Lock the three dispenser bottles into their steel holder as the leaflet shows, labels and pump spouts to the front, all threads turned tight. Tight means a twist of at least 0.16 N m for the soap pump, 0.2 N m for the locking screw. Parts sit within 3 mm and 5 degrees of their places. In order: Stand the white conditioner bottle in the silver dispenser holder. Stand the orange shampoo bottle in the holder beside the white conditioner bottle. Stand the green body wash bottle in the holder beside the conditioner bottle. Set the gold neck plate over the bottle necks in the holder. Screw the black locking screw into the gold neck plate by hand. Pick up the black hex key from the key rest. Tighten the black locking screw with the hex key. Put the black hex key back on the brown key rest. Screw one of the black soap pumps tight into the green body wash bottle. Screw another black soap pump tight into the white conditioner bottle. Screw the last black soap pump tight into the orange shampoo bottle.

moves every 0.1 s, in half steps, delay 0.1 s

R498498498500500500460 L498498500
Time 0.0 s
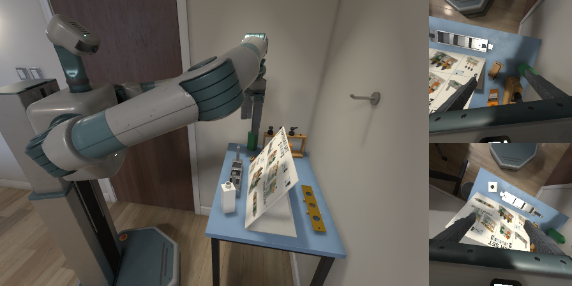C529 R532576421500600500486500599128e498522344 L552608502500600500486500599128e475559533

R494504497500506500460
R491514494500514500460
R482536487500534500460 L496498497
R472560476500554500464
R461586466500578500500
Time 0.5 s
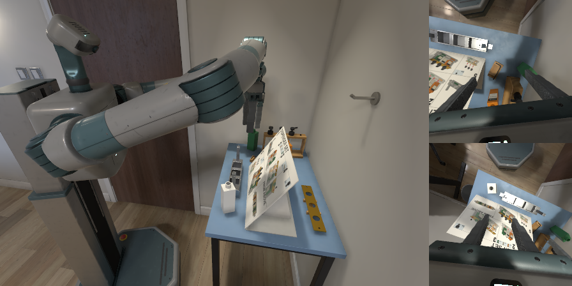C529 R530580420500600499496501600052e498523343 L552608502500600500486500599128e475559533

R453608459500598500500e500530445
R447620456502610500500e498532443
R446626453502616500500
R443628455502616500500
R445626455502614500500
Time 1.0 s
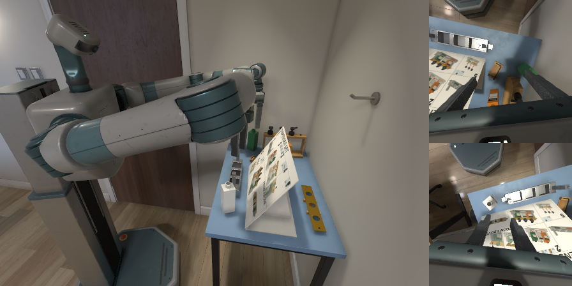C529 R521603412501600500562500578052e498528332 L552608501500600500486500599128e475559533

R450618460502602500500
R459604468502584500500e503538474
R470584476500558502500
R482560487500532502500
R491536494
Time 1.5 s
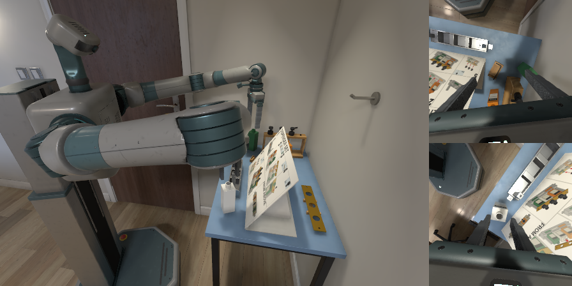C529 R513625405500600500596500528052e498536324 L552608501500600500486500599128e475559533

hold
hold
R498500500
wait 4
R496496499
hold
hold
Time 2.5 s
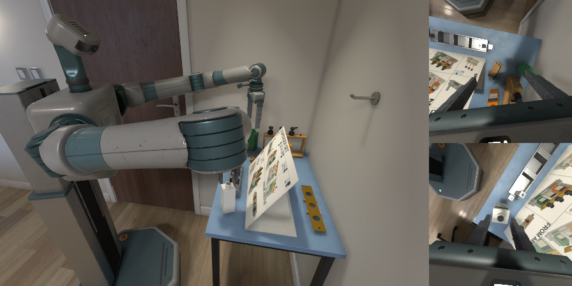C529 R513629405500600500597500525052e499539324 L552608501500600500486500599128e475559533

hold
hold
R498504500
R500512500500502498500
R500526500
R498534500
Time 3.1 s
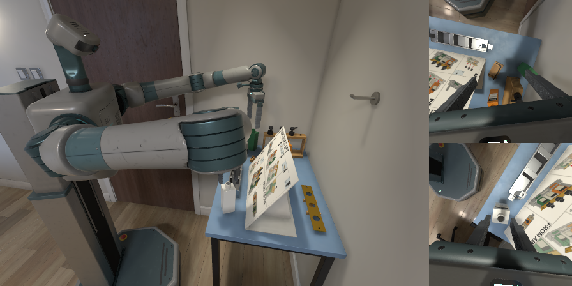C529 R513630405500600500597500524052e499539324 L552608501500600500486500599128e475559533

R498534500
R498528500
hold
hold
hold
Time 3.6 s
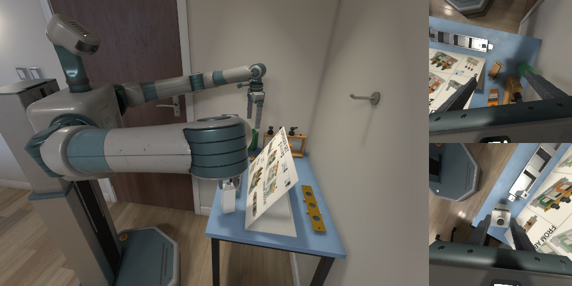C529 R513635405500600500597500524052e500543324 L552608501500600500486500599128e475559533

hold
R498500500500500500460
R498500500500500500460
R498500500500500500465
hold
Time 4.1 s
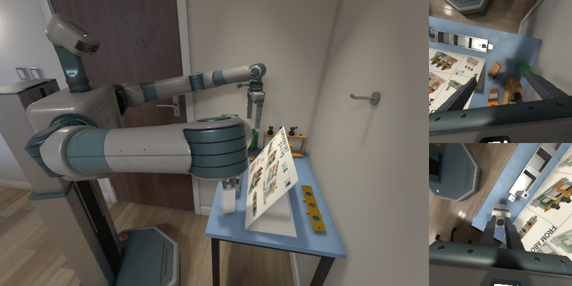C529 R513636405500600500597500524023e500543324 L552608501500600500486500599128e475559533

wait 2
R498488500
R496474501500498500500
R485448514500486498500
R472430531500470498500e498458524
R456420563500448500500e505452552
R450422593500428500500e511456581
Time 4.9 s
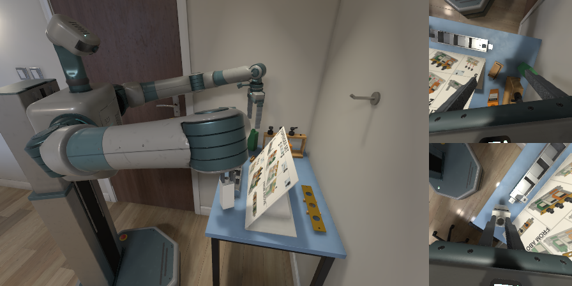C529 R510628408501600500594499533024e499539325 L552608501500600500486500599128e475559533

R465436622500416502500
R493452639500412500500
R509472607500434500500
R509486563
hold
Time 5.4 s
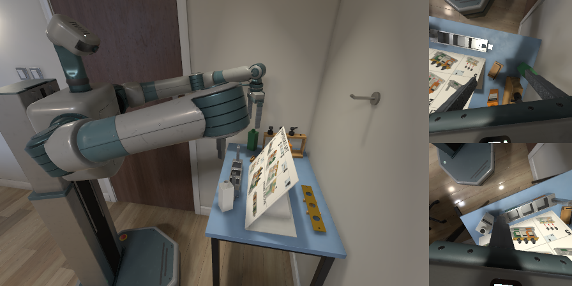C529 R507617431500600500564500576000e502533346 L552608502500600500486500599128e475559533

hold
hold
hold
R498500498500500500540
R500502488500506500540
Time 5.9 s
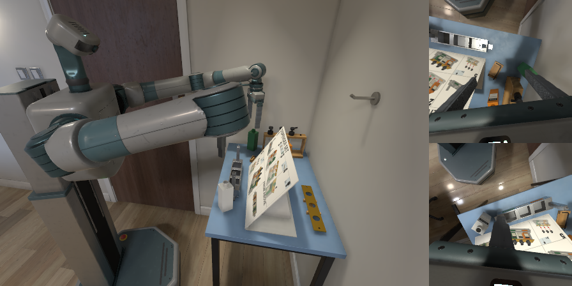C529 R507617432501600501562499578000e503534348 L552608502500600500486500599128e475559533

R501506474500514500540
R504514448500528500522
R508522424500542500500
R512530403500552500500
R511534394500558502500
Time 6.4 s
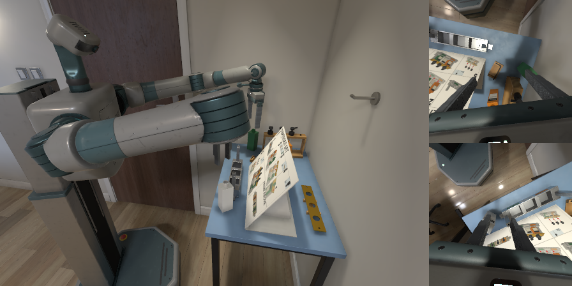C529 R508620424501600500574499567052e502535342 L552608502500600500486500599128e475559533

R510534404500552502500e483516417
R508532424500542502500
R502530454500526500500
R500526476
R498518491
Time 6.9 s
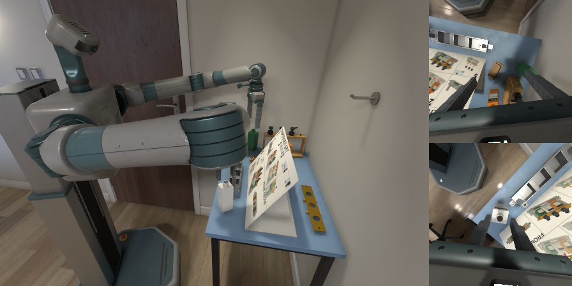C529 R510627408500600501591500541052e499538326 L552608501500600500486500599128e475559533

hold
R498502500
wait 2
R498504500
R498512500
R498526500
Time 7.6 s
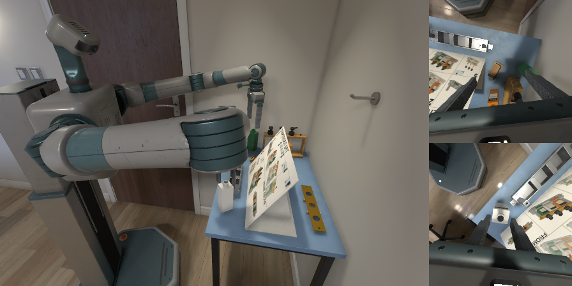C529 R510629407500600500591500541052e499539325 L552608501500600500486500599128e475559533

R500534500
R500534500
R498526498498500500500
R498516498
hold
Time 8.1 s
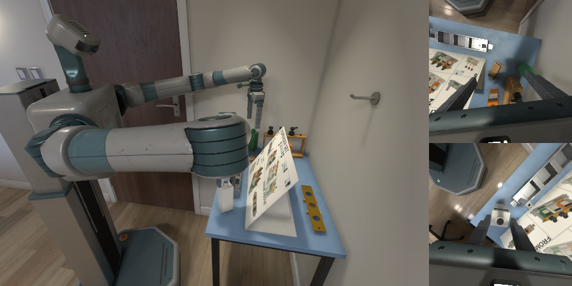C529 R510635407500600500591500541052e500543326 L552608501500600500486500599128e475559533

hold
hold
R498498500500500500460
R498498500500500500460
R498498500500500500460
R498498500500500498477
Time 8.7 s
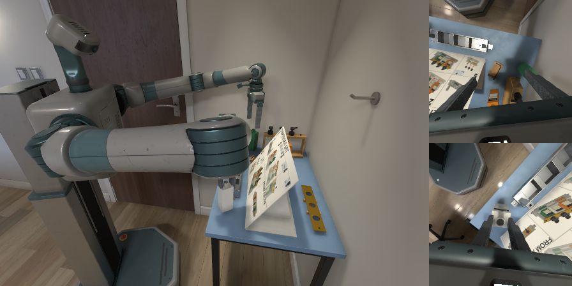C529 R510636407500600499591500541023e501544326 L552608501500600500486500599128e475559533

hold
hold
hold
hold
R498488500
R496474501500498500500
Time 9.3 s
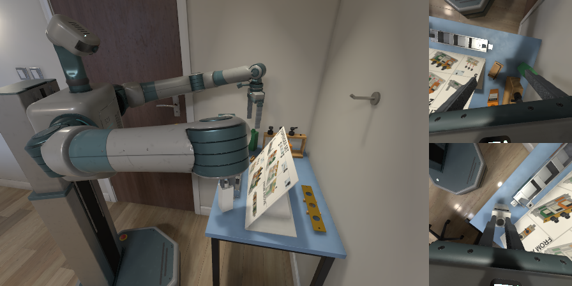C529 R510636407501600500591500541023e501543326 L552608501500600500486500599128e475559533

R486450512500488500500
R475432526500476500500e497460518
R465420557500456500500e503454549
R463420589500440500500e510456577
R480434618500428502500e518472609
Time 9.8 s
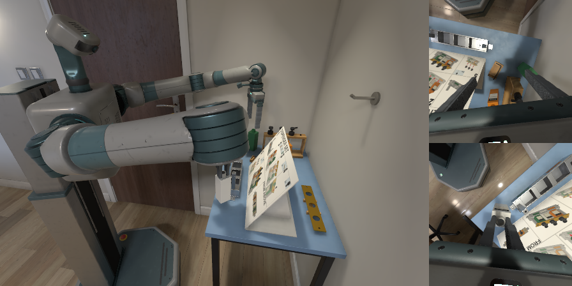C529 R507625412501600500584499554023e500538329 L552608501500600500486500599128e475559533

R507450636500426500500
R541466640500428500500
R567476632500430498500
R582482617502436498500
R585488601502442498500
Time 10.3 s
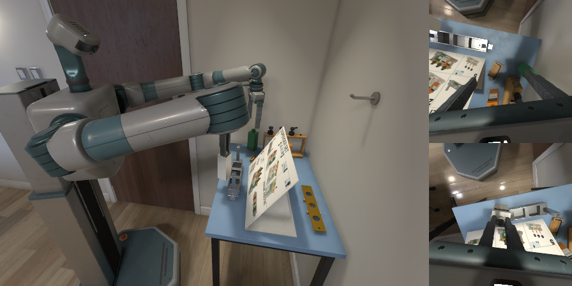C529 R512616439500600499546501589023e504535353 L552608502500600500486500599128e475559533

R575500579502454498500
R560510560503464496500
R538518536501478496500
R519522516
R508516503500496498500
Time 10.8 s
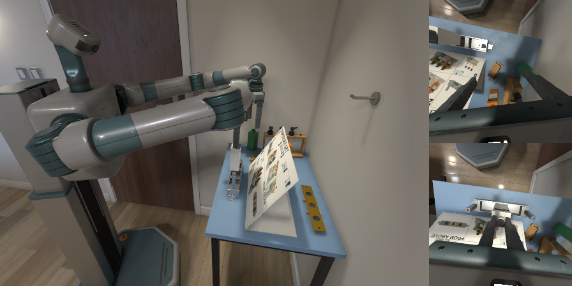C529 R525617454500600500520500598023e504541371 L552608502500600500486500599128e475559533

hold
R498502498
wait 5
R499496496
hold
hold
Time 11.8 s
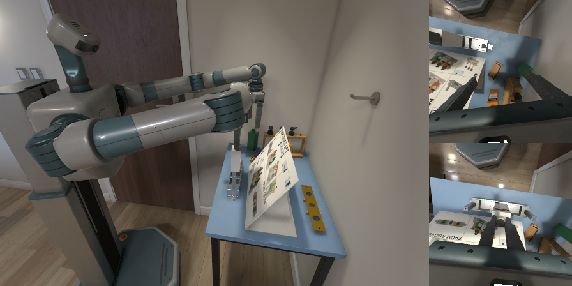C529 R526619454501600500519500598023e505543372 L552608502500600500486500599128e475559533

hold
R499502496
R499506496502500500500
R499516496
R498526498
R498534498
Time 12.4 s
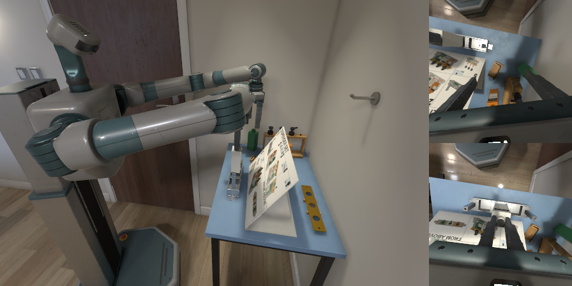C529 R526620454500600501519499598023e505543371 L552608502500600500486500599128e475559533

R498538498
R498540498
R498540498
R498538498e503524507
R498536498e502522509
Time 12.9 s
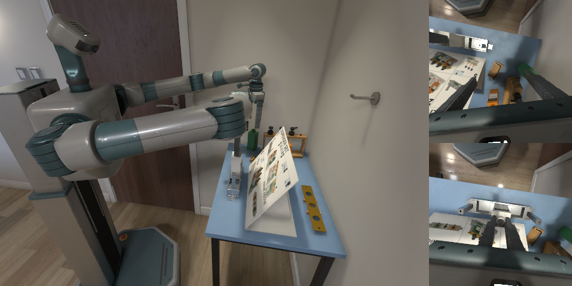C529 R526629454500600501519499598023e506548371 L552608502500600500486500599128e475559533

R498528498e501516504
R498518498
hold
R498502498
hold
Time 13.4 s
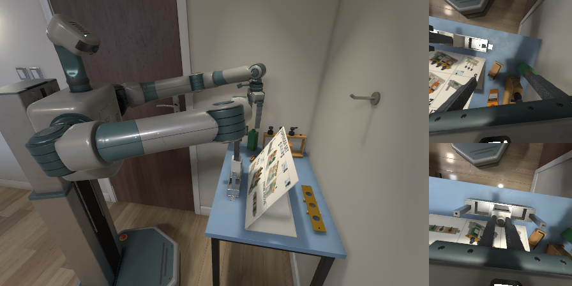C529 R526634454500600501519499598023e506551371 L552608502500600500486500599128e475559533

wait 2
R498498498500500500529 L496486497
L496474497
R498492498 L498450498
R496482497 L498434498
R496458497 L499428496e506452481
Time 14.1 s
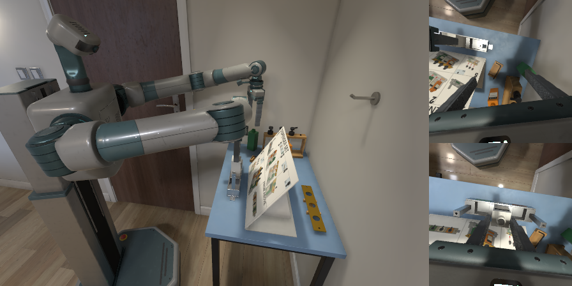C529 R526633454500600500519500598052e506551372 L552604502500600500486500599128e475557533

R496432497 L497436495e503448482
R498400498 L496456497e503458486
R498378498 L496474499
R498364498
R498366498
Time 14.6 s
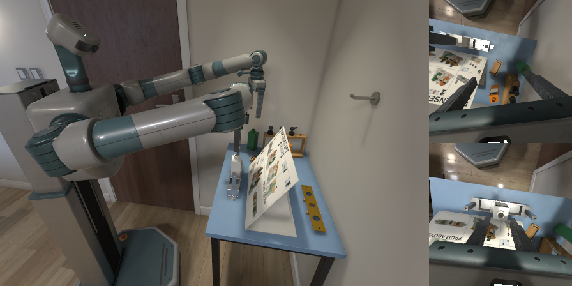C529 R526617454500600501519499598052e505542371 L552594501500600500486500599128e475548531

R496380497 L498496498
R498400498
R496428497
R498452498
R496474497
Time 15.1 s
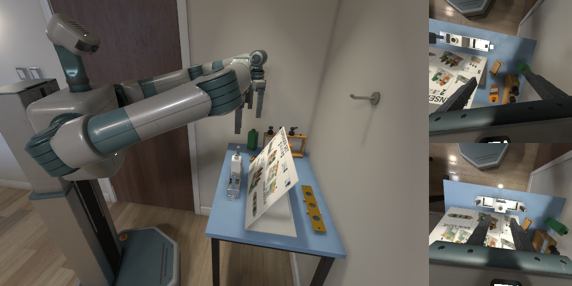C529 R526595454500600501519499598052e502531371 L552593502500600500486500599128e475548531

R498488498
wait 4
L496496497
L495496495
hold
hold
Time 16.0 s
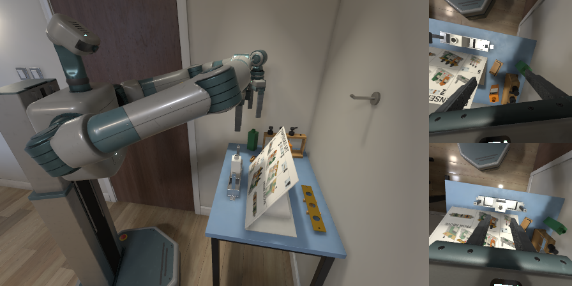C529 R526593454500600500519499598052e501529372 L552593501500600500486500599128e475548531

hold
hold
R496494497 L496492497
R496482497e499484508 L496482497e503486492
R496466497e499468508 L496466497e503470492
R498450498e499456508 L496448497e506456491
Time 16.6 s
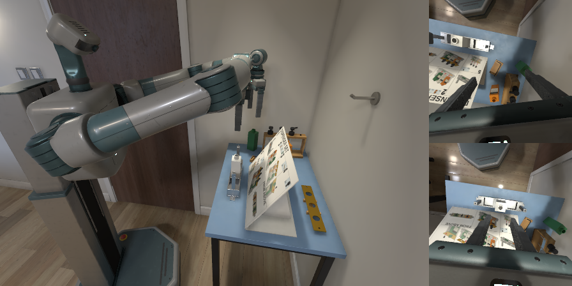C529 R526592454500600500519500598052e501529372 L552592501500600500486500599128e475547531

R496440497e501452508 L496438497e506448489
R498440498e501452508 L498438498e506448489
R498442498e501452508 L498444498e506448491
R498446498e501454506 L498446498e506450491
R496450497e501456506 L496448497e505452493
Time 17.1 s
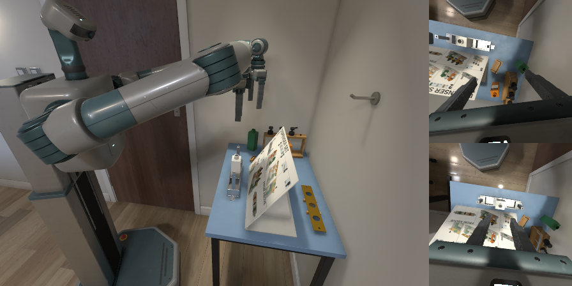C529 R526581454500600500519500598052e500518372 L552581501500600500486500599128e475537531

R496450497500500500500e501458506 L496450497e505454493
R497452495e503460507 L496452497e505456493
R499452496e503458507 L498452498e505456493
R498448498e503456507 L498448498e506452491
R498448498e501454506 L496446497e506450491
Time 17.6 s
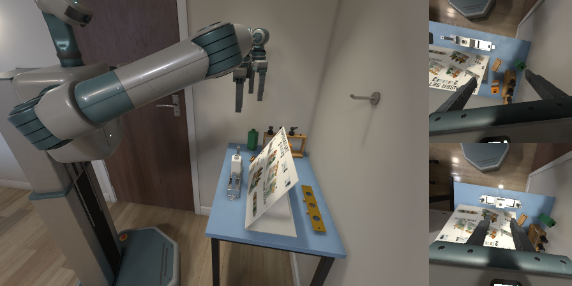C529 R526571454500600500519500598052e500508372 L552571501500600500486500599128e475527531

R496450497e501458506 L496448497e506454491
R496454497e501460504 L496452497e506458491
R496454497e503462505 L496454497e505458493
R498452498e503458505 L499452496e505454493
R499456496e503456505 L497456495e505454495
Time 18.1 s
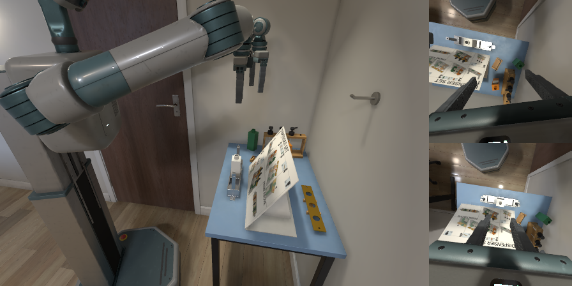C529 R526561454500600500519500598052e500498372 L552561501500600500486500599128e475517531

R499464496e503464505 L496464497e505462495
hold
hold
hold
hold
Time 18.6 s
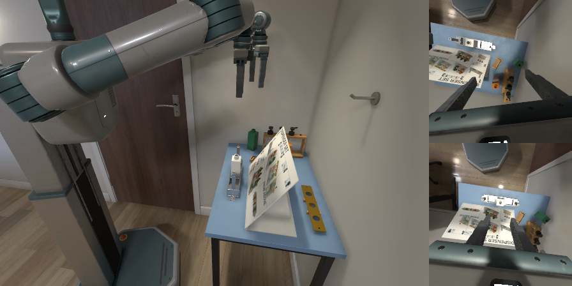C529 R526556454500600500519500598052e501491372 L551556501500600500486500599128e474511531

R496496497
hold
hold
B500501498
B499502493
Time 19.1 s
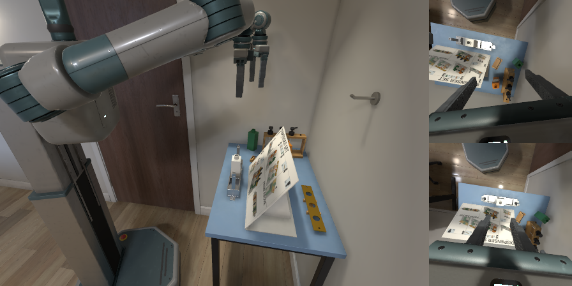C529 R526556454500600500519500598052e501491372 L552556501500600500486500599128e474511531

B498504486
B497507479
L497496495 B497509471
B496511464
B495513458
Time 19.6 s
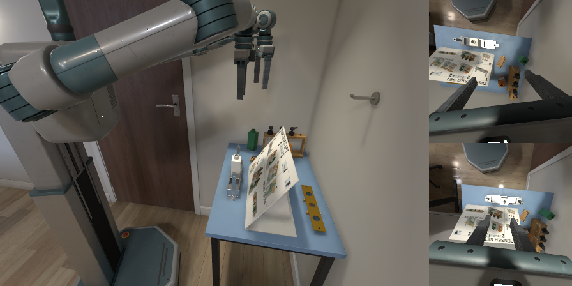C529 R527556446500600500526500597052e496491367 L556556491500600500493500600128e480511528

B494515452
B493517445
B493519439
B493521434
B492522430
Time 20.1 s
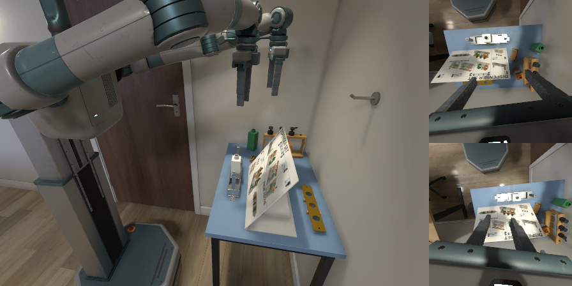C529 R525556424500600500544500590052e482491353 L563556463500600500512500599128e495510514

B491524426
B491525422
B492526419
B491526416
B491527414
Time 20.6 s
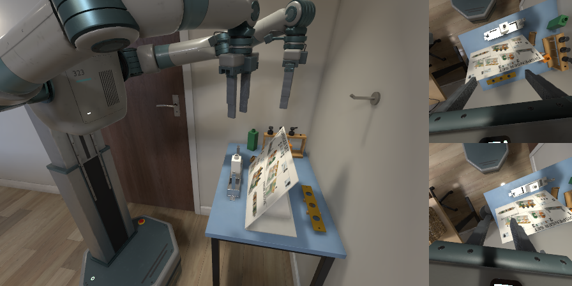C529 R517556394500600500567500574052e456491338 L563556422500600500539500592128e512510490

B491528413
B491528413
B490528412
B490527413
B491527414
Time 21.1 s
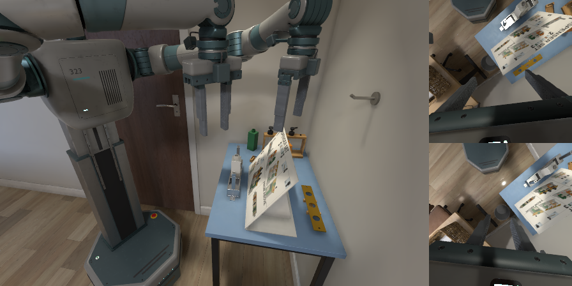C529 R497556365500600500587500549052e422491331 L550556376500600500566500575128e522510457

B491527416
B491526418
B491525421
B492524424
B492523428
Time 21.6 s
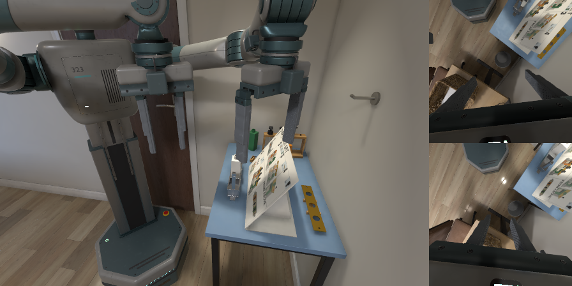C529 R471556344500600500598500522052e389491334 L525556339500600500585500552128e522510425

B493521434
B493519439
B494517444
B494516450
B495514456
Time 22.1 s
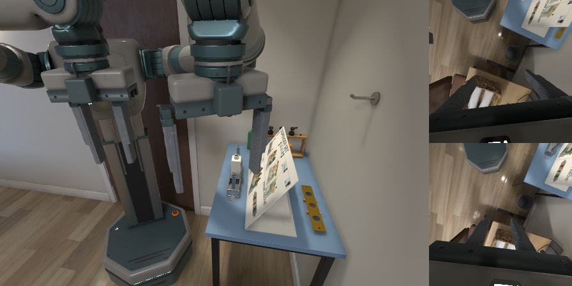C529 R448556334500600500600500499052e365491343 L499556317500600500595500531128e516510400

B495512463
B496509470
B497507477
B498505484
B499503491
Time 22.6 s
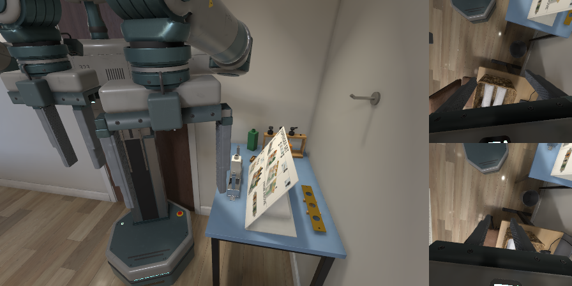C529 R436556331500600500599500487052e353491351 L485556308500600500598500520128e510510387

hold
hold
hold
hold
E502500
E516501
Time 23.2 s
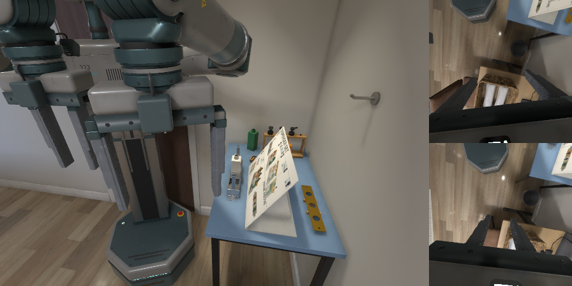C529 R434556330500600500599500486052e351491352 L483556307500600500598500519128e509510386

E542502
E576503
E609505
E634506
E648507
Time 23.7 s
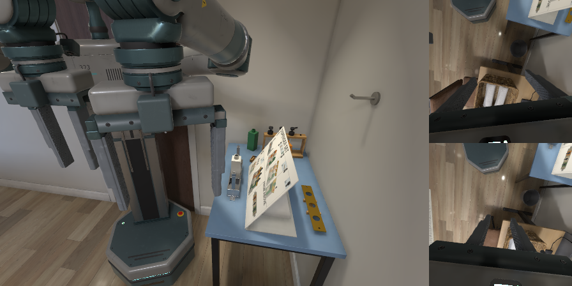C529 R435556330500600500599500486052e351491352 L483556307500600500598500519128e509510386

E648506
E636506
E612505
E578504
hold
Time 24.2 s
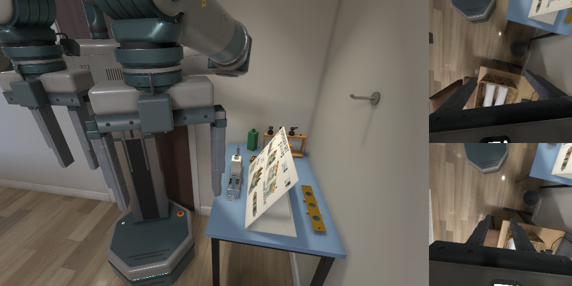C529 R435556331500600500599500486052e351491352 L483556307500600500598500519128e509510386

hold
hold
hold
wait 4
L498494500
L499488496496500499500
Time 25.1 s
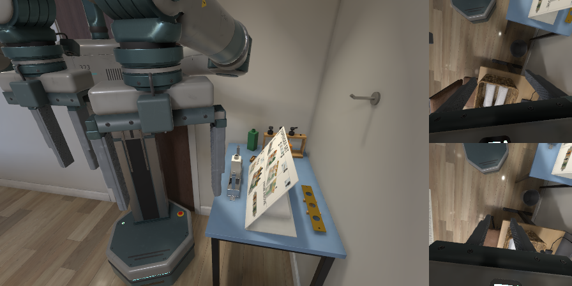C529 R434556331500600500599500486052e351491352 L483556307500600500598500519128e509510386

L500480492494498499500
L501470485489498498500e491498496
L504462481487496498500e488498492
L505452475485496497500e484496491
L508442470481494496500e484492489
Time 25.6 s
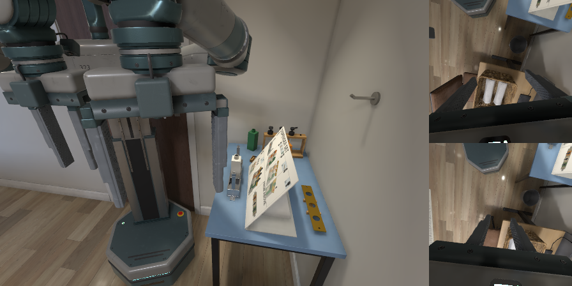C529 R435556331500600500599500486052e351491352 L484551304501600494598501521128e509510386

L509432465479494496500e482490491
L513422463475492497500e484488493
L517414462473492497500e484484493
L521404461471488496500e482484493
L527396462469486496500e482482493
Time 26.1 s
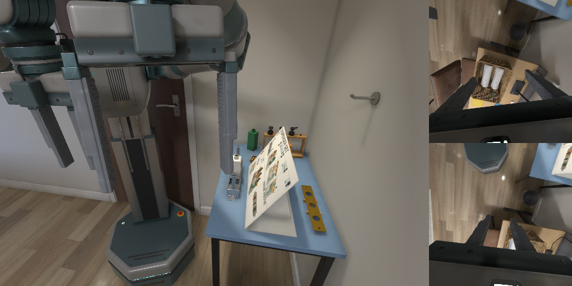C529 R434556330500600500599500486052e351491352 L488536296503598479597502525128e507507385

L531386463467484496500e482480493
L538380466465482499500e485476495
L543374471465480499500e480478494
L550372476465478499500e478480494
L556372483465476501500e481478496
